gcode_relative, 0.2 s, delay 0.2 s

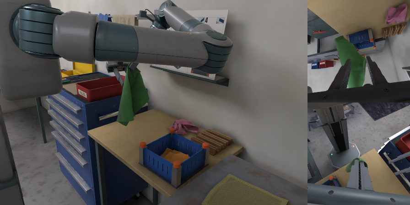R 434 -25 1234, -48 31 -82, 54 84 0, 2. L 495 142 1113, -9 -88 -47, 99 -10 0, 45. Base. Camera -32 -847 1428, 54 77 -36, 82 -57 1

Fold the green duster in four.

T1 G91 G1 X-4.7 Y-0.6 Z-0.2 A-0.3 B-0.3 C5.0 S5.2
T2 G91 G1 X5.5 Y-5.2 Z6.6 A0.0 B0.0 C-0.7 S45.0
